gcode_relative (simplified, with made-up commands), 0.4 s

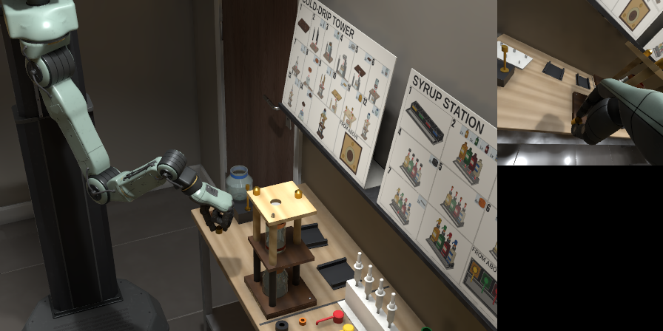R 501 377 175, 0 0 -100, 39 92 0, 6, tips 19 39 148, 21 74 150, 9 54 76, -13 52 68. Base. Camera 2197 -163 1520, -79 30 -54, 36 93 -1

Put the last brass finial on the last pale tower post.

G91 G1 X51.3 Y-19.3 Z77.0 A0.0 B0.0 C0.0 S0.0
